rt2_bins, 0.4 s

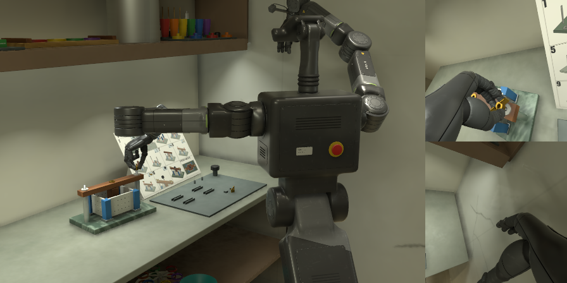R 565 -114 1408, 0 0 -100, 100 0 0, 96, tips 15 -12 123, 21 106 124, 4 106 125, -13 107 122, -28 104 102. L 366 530 995, 1 1 -100, -14 -99 -1, 5, tips 16 -37 124, 26 -58 125, 6 -55 125, -10 -43 56, -22 -42 51. Base. Camera -1399 559 1515, 96 -18 -24, -18 -98 -1

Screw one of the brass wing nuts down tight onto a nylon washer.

0 128 128 128 128 128 128 0 128 128 128 128 128 128 128 128 128 128 128 128 128 128 128 130 127 130 128 128 128 255 128 128 128 128 128 128 128 128 128 128 128 128 128 128 128 128 128 128
